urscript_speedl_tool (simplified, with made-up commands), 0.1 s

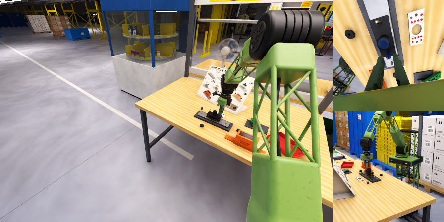R 378 581 784, 0 100 -1, 62 0 78, 24. Base. Camera 666, 0 58 82, 100 0 0

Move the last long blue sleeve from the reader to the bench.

speedl(in_tool([0.000, 0.006, 0.060, 0.00, 0.00, 0.00]), a=5)
rq_move(196)
set_base([0.000, 0.000, 0.00])
